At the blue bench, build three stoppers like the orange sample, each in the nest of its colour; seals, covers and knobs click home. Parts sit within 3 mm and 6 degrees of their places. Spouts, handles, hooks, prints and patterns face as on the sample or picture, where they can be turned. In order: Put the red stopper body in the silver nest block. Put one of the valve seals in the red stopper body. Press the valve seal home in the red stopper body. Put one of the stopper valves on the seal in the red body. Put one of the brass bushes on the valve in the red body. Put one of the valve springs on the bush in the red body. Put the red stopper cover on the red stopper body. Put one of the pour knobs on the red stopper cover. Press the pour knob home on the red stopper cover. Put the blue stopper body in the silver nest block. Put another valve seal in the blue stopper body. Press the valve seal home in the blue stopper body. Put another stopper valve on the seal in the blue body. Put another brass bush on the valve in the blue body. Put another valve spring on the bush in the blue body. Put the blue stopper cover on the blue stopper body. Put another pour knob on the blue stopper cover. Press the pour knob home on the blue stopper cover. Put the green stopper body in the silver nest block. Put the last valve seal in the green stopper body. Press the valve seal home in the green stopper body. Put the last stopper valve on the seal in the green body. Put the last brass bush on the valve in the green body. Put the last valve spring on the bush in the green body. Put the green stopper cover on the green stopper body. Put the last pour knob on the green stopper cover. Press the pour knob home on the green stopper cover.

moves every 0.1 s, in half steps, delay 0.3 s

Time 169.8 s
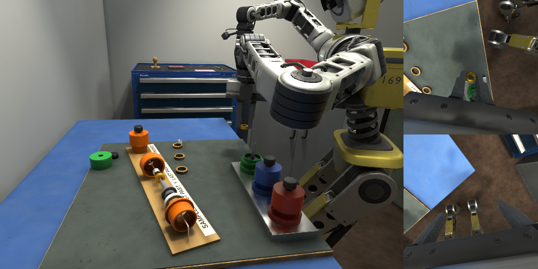C520 R542533526500600500531500595110e599467569 L532555424500600500595500470021e546518353

L504522436
L504524453
L503516476
L500506493
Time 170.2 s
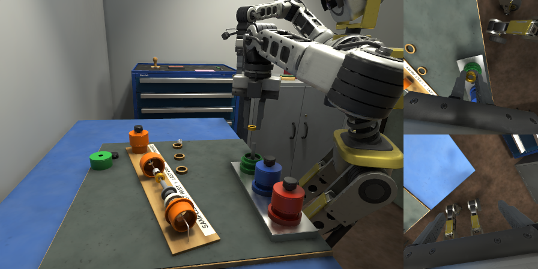C520 R542533526500600500531500595110e599467569 L534554406500600500595500470021e566510341

hold
hold
L500506500
L500512500
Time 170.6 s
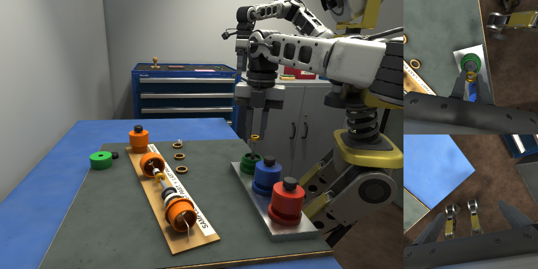C520 R542533526500600500531500595110e599467569 L534557402500600499595500470021e570508339

L500516500
L500518500
L500530500
L500542500
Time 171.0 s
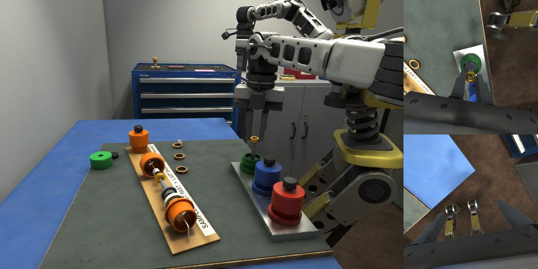C520 R542533526500600500531500595110e599467569 L534559402500600499595500470021e570508339

L500538500
L500526500
L500516500
L500510500
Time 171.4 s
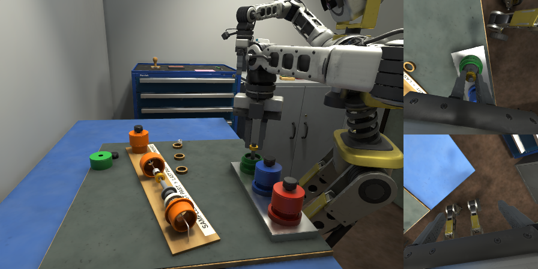C520 R542533526500600500531500595110e599467569 L534566402500600499595500470021e570508339

L500504500
hold
hold
L500500500502500499511
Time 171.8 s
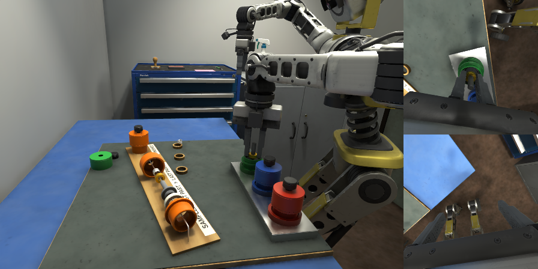C520 R542533526500600500531500595110e599467569 L534569402500600499595500470021e570508339

hold
hold
hold
L500488500
L500466500
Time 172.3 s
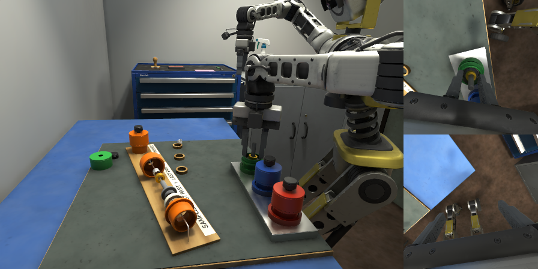C520 R542533526500600500531500595110e599467569 L534569402500600500595500470032e570508339

L498450504
L490446510
L476456522
L460470538
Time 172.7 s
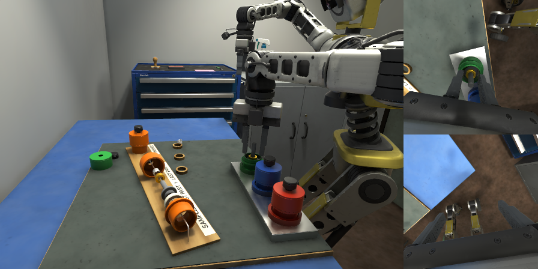C520 R542533526500600500531500595110e599467569 L534564402500600500595500470032e570508339

L446488552e417540542
L435504563
L426516569
L425526570
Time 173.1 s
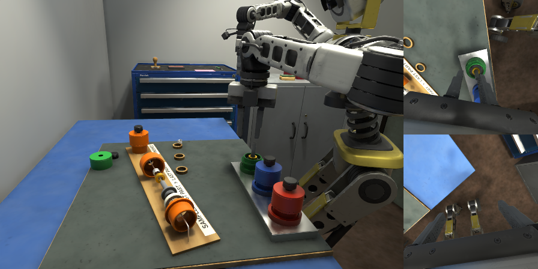C520 R542533526500600500531500595110e599467569 L528556408500600500595500470032e557514345

L425534570
L428540571
L426542572
L425544570
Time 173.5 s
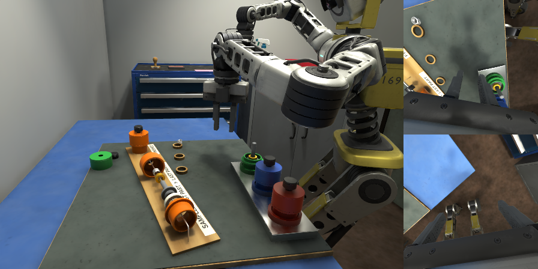C520 R542533526500600500531500595110e599467569 L513560422501600500595499470032e540523360

L426542569
L428540568
L438536558
L452530543
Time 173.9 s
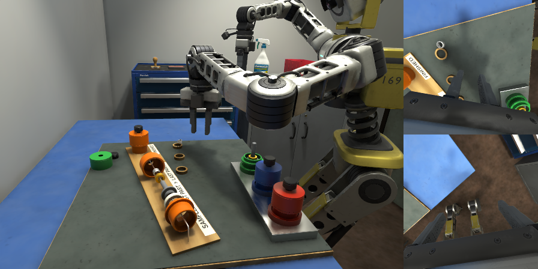C520 R542533526500600500531500595110e599467569 L499568435501600500595499470032e532527373

L468522525
L485510510
hold
hold
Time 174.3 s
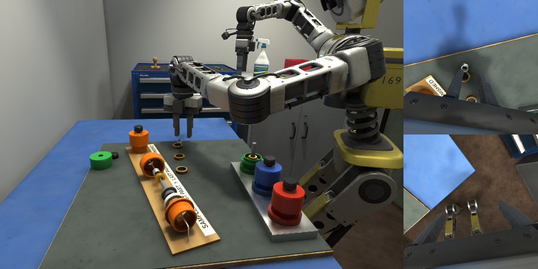C520 R542533526500600500531500595110e599467569 L485576448501600500595499470032e525530390

hold
L499514498
L497526500500500500494
L498526501
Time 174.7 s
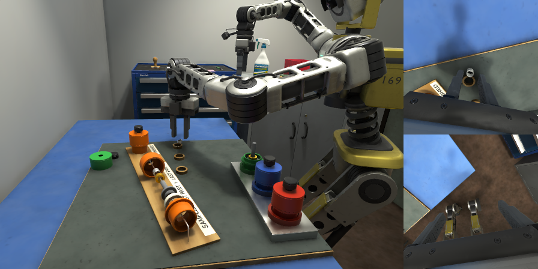C520 R542533526500600500531500595110e599467569 L484576449500600500595500470032e525530391

L500518500
L500510500501500502497
hold
L500500500500500500500
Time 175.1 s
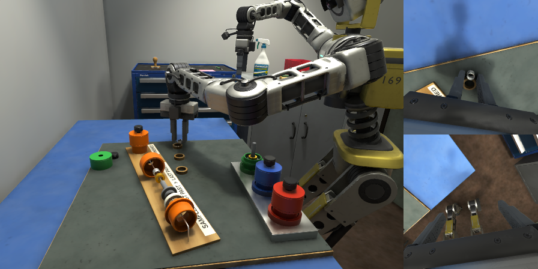C520 R542533526500600500531500595110e599467569 L484581449501600500595500470026e526532391

L500500500500500500494
hold
L499500498500500500494
hold
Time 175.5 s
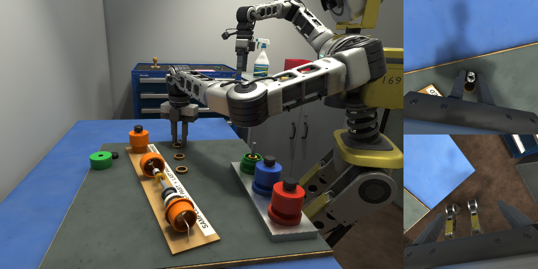C520 R542533526500600500531500595110e599467569 L484581449500600500595500470017e526533391

hold
hold
L497482500498500501494
L500464497
L508448490e495472486
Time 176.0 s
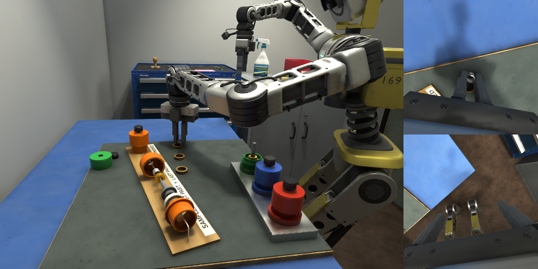C520 R542533526500600500531500595110e599467569 L484581449500600501595500470016e526533391

L521440481
L534434469
L543432457e512468448
L555434446e519456433
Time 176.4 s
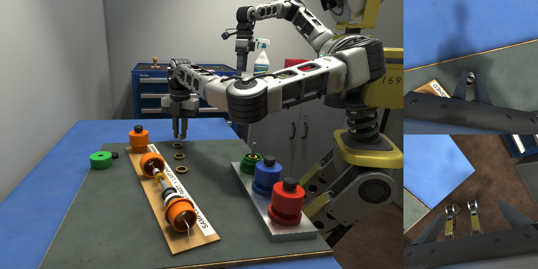C520 R542533526500600500531500595110e599467569 L485573448499600500595500470015e525528388

L565440437e529456423
L574450431e538460422
L577462429e546470423
L577478429e555480425
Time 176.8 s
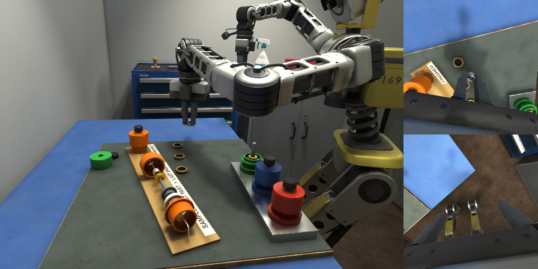C520 R542533526500600500531500595110e599467569 L493561440499600500595501470015e528522378

L576490427
L576500427
L577508429
L574514431
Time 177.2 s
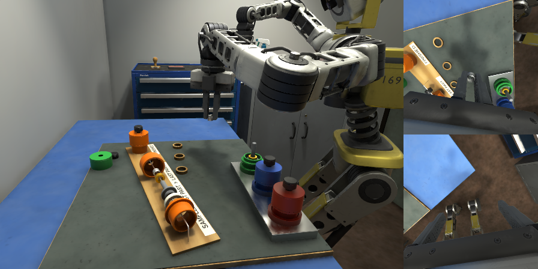C520 R542533526500600500531500595110e599467569 L509552425499600500595501470015e538516361

L567518436
L555516449
L539514465
L519508482
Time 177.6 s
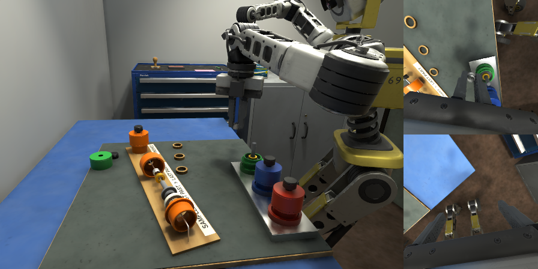C520 R542533526500600500531500595110e599467569 L527554408499600500595501470015e561511343

L505504494
hold
L500500500
hold
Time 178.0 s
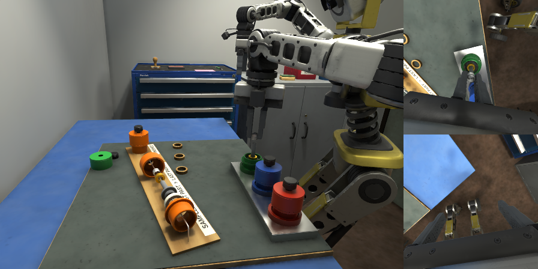C520 R542533526500600500531500595110e599467569 L534556402500600500595500470015e570508339

L499504498
L499510498
L499516498
L500518500
L500528500
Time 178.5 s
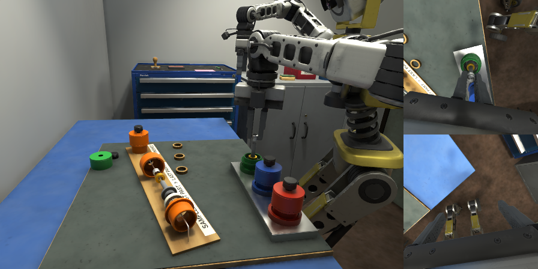C520 R542533526500600500531500595110e599467569 L534558402500600500595500470015e570508339

L500538500
L500534500
L501526502
L500516500
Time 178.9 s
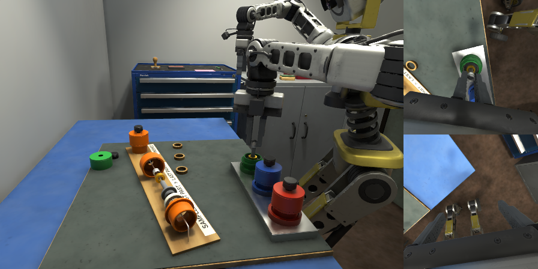C520 R542533526500600500531500595110e599467569 L534562401500600500595500470015e570508339

L500510500
hold
hold
hold
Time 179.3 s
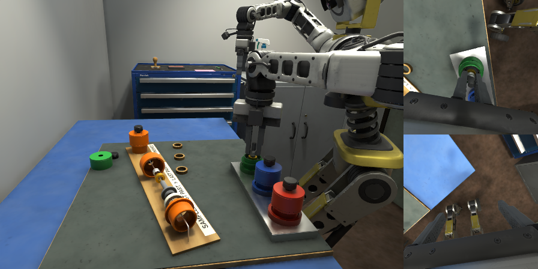C520 R542533526500600500531500595110e599467569 L534568401500600500595500470015e570509339

L500500500500500500510
hold
hold
hold
L500486500
